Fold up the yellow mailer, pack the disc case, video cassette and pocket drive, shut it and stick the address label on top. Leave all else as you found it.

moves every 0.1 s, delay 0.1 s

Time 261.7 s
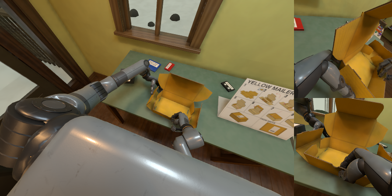C560 R543658302462590520544499590000t517538623i524551624m506553624r487555620e563609181 L519654353522553418421460453096t517513622i529395624m506393625r482393621e437596313 E521560

R502501507488493505500 L500497483501480503500
R500501504493496503500 L502498484503477502500
L505500486505476500500
Rm500496498r500499500 L506502488506479498500i500501501m500502500
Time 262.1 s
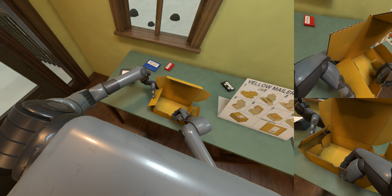C560 R544658304454589500535518592000t517538623i524551624m506552623r487554620e575611193 L520653347539556427439457434096t517513622i529392623m506391625r482393621e423599303 E521560

L506503489507483497500
L504503492507490497500m500502499
L503503495506496498500m500501500r500503501
hold
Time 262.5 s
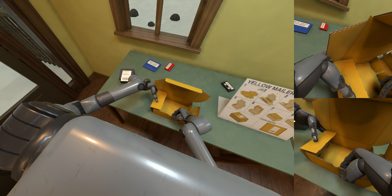C560 R544658304454589500535519592000t517537623i524551624m506552623r487553620e575611193 L522654344558560445456466417096t517513622i529394623m506392624r482391620e415603291 E521560

Lr500504501
hold
hold
L502502499t499499500r500504501
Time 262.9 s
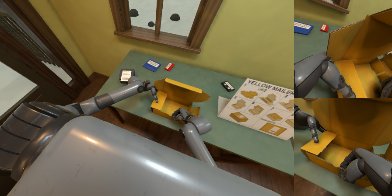C560 R544658304454589500535519592000t517537623i524551624m506552623r487553620e575611193 L522654343560560447457469416096t517513622i529394623m506393624r482392621e415604290 E521560

L502504499m500501500
L502505499r500504501
Ri499486493m500497499r500499500 Lr500504501
L501505498
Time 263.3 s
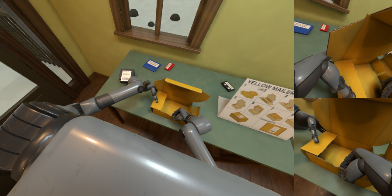C560 R544658304454589500535519592000t517537623i524551624m506552623r487553620e575611193 L522655343560560447457469415096t517514621i529394623m506393624r482392621e415604290 E521560

Lr500504501
L501505498t499498500
Rr500498499 Lr500504502
Lt499497500
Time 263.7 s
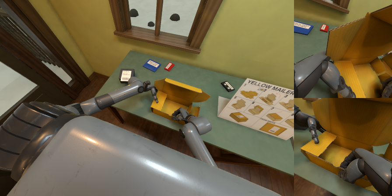C560 R544658304454589500535519592000t517537623i524551624m506553624r487553620e575612193 L522655343560561447457469415096t517514621i529394623m506393624r482393621e415604290 E521560

Lt499496501m500499500
Lt498495501
L501504499t499494502
L501505499t499493502
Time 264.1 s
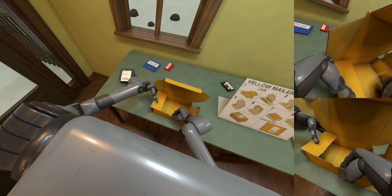C560 R544658304454589500535519592000t517537623i524551624m506553624r487552620e575612193 L522655343560561447457469415096t517512621i529394623m506393624r482392621e415604290 E521560

L501506499r500505501
Lt499494501
L501505499
Lt498495501
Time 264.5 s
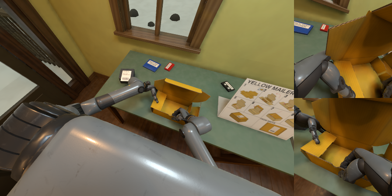C560 R544658304454589500535519592000t517537623i524551624m506553624r487552620e575612193 L522656343559561447457469415096t518510622i529394623m506393624r482393621e416604290 E521560

L501506499t498497500
Lt497498500
hold
Rt502516494i499490496m500498500
R499500501t500505499i500497499m500499500r500499500
R499499501t500499500i500501500m500501500r500501500 L500506498
Rt500499500i500501500m500502500r500502500 Lt496496500
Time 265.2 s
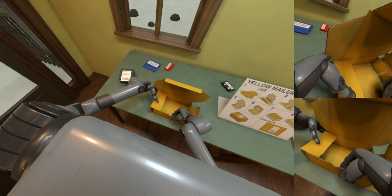C560 R544658304454589500535519592000t517537623i524551624m506553624r487552620e575612193 L522656344559561447457469415096t518511622i529394623m506393624r482393621e416604290 E521560

R499498500t500499500i500502500m500503500r500503500
R500497500t500499500i500502500m500503500r500503500
R501493499500499500500t500494500i501509500m500507500r499508500 Lt495497500
R503477496503496499500t500489500i501515500m500513500r499510500
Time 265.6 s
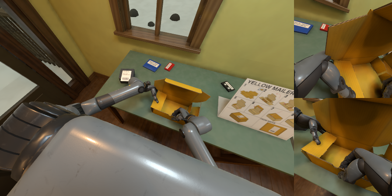C560 R544657304454589500535519592004t517534623i524554624m506556624r487555620e575612193 L522656343559560447457469416096t519511621i529394623m506393624r482393621e416604290 E521560

R506466491507491497500t500484500i502519500m500516500r499515501 Lt494497500
R511476483513483495500t500482500i502519500m500517500r498517501
R515491477519477493500i501513500m500514500r499513501
R517497473521475493500t500493500r499510500 Lt493496500
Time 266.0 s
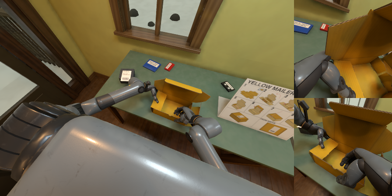C560 R546647300458591503521507598037t517519624i526573624m506572624r485571621e583606187 L523656343560560447457469416096t519511621i529394623m506393624r482393621e416604290 E521560

R517498472521475493500t500498500
R517500472520475493500
R517501473520474493500
R518502474521474493500
